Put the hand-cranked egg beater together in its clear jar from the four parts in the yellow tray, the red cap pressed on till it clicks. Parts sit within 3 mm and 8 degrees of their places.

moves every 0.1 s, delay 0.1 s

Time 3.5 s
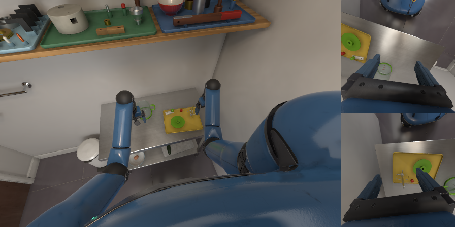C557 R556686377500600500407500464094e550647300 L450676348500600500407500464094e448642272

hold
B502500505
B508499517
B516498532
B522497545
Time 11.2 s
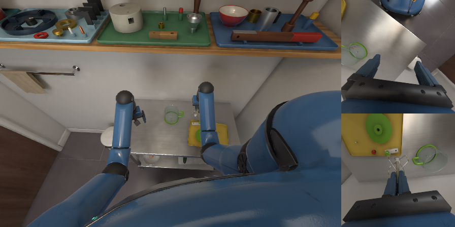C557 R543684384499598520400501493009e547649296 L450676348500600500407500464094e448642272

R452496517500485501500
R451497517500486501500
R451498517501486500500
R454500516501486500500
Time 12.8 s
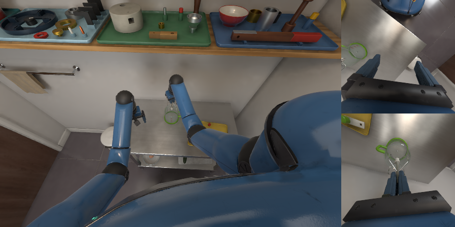C557 R503687398490598518412500452009e533639312 L450676348500600500407500464094e448642271

R499539499
R500546500
R500540499
R500529499
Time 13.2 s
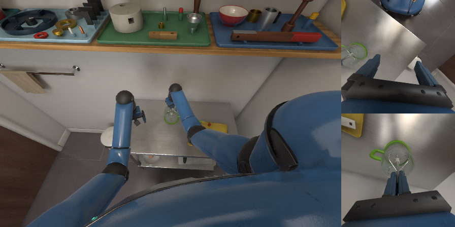C557 R503705398490598517412500452009e532639312 L450676348500600500407500464094e448642272

R500519500
R500513500
R500511499
R500510499
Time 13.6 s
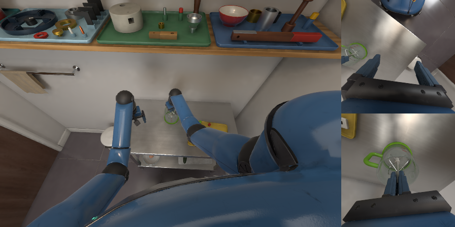C557 R502714398490598518412500452009e532638313 L450676348500600500407500464094e448642272

R500506500
hold
hold
R501500499500500500515
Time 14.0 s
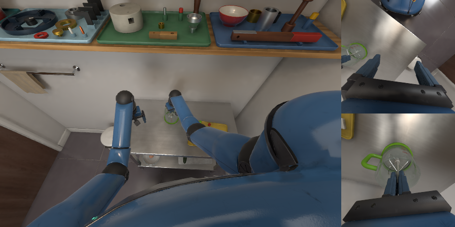C557 R502716398490598518412500452009e532638314 L450676348500600500407500464094e448642272

hold
hold
hold
hold
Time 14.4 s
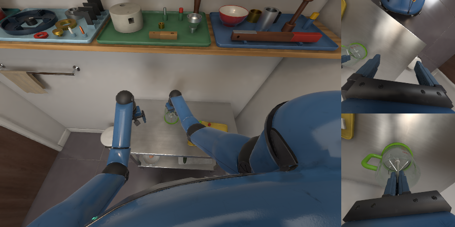C557 R503716398490598518412500452014e532638314 L450677348500600500407500464094e448642271

R500500500
hold
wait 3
R499499500
hold
